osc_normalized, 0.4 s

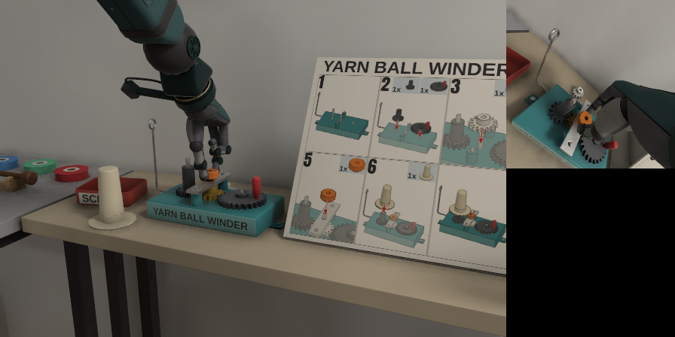R 654 -126 825, 0 0 -100, 97 -23 0, 14, tips 15 26 124, 15 65 126, 7 44 72. Base. Camera -150 -388 1062, 94 22 -27, 22 -97 -2

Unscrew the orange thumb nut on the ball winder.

[0.000, 0.000, 0.000, 0.000, 0.000, 0.000, 1.00, -0.027, 0.021, -0.004, 0.020, -0.008, -0.004, 0.000, 0.000, 0.000, 0.000, 0.000, 0.000]
